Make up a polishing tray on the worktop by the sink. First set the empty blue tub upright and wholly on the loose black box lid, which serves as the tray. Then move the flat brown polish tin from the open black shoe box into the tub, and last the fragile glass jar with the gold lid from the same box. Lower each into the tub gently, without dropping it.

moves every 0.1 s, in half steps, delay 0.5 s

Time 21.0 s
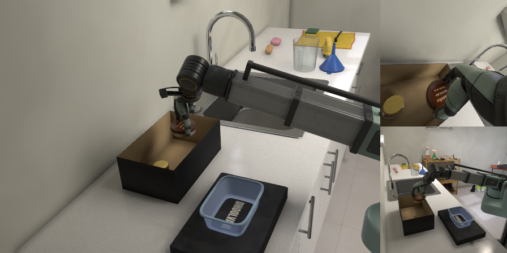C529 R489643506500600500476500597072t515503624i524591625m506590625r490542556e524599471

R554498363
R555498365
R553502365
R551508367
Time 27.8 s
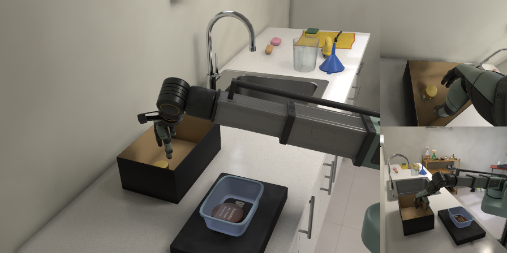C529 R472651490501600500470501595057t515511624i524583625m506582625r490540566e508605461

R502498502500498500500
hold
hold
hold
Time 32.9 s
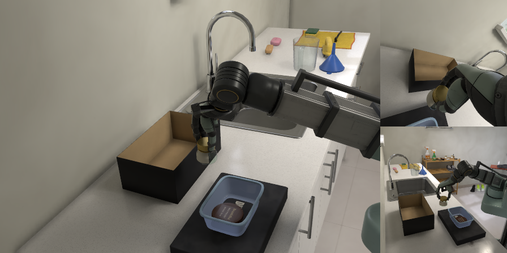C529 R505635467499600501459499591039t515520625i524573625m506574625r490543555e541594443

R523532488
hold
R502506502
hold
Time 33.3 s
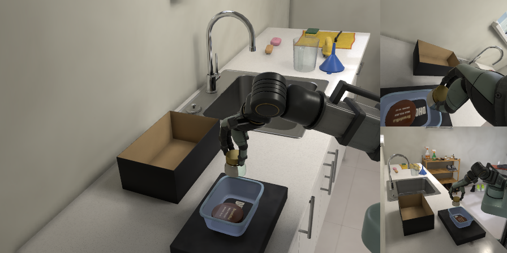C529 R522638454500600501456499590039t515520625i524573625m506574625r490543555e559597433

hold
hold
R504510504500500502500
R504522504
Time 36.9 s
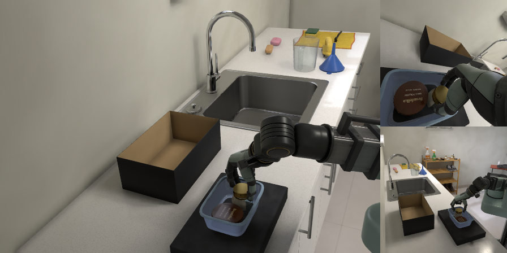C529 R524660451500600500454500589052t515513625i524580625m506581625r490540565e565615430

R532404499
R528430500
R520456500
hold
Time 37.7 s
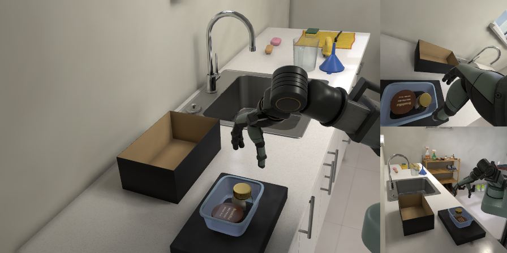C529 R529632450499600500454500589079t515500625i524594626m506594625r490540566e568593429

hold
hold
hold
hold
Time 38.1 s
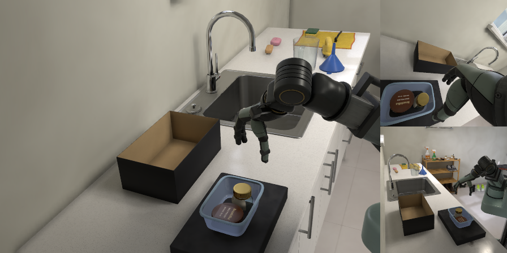C529 R530629450500600500454500589080t515500625i524594626m506594625r490540566e568591429

hold
hold
hold
hold
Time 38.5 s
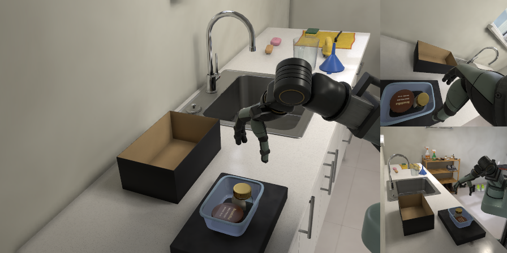C529 R530629450500600500454500589080t515500625i524594626m506594625r490540566e568591429

hold
hold
hold
hold
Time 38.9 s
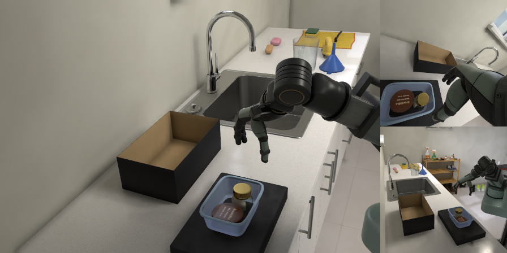C529 R530629450500600500454500589080t515500625i524594626m506594625r490540566e568591429

done
